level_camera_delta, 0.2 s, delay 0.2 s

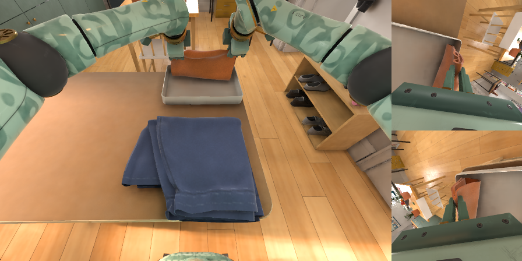R 127 276 573, -2 78 62, 5 62 -78, 8. L -64 278 563, -3 78 63, -4 -63 78, 11. Base. Head 0 53. Camera 405, 0 80 61, 100 0 0

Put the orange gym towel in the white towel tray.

R499505484496501500497 L500505485496501500495 E500500
